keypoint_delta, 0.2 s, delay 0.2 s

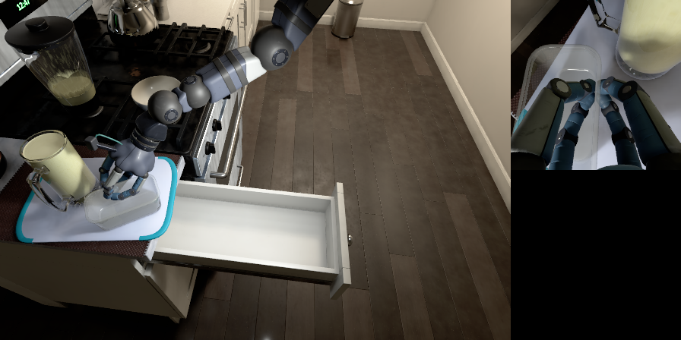R -336 575 379, -59 69 -42, 10 58 81, 2, tips 0 -10 146, 8 1 147, 0 8 146, -10 -1 145. Base. Camera 774, 1 79 62, 100 -2 0

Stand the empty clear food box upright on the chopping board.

R500500500500498496501504504t500499500i501500500m500501500r499500500 B500500500
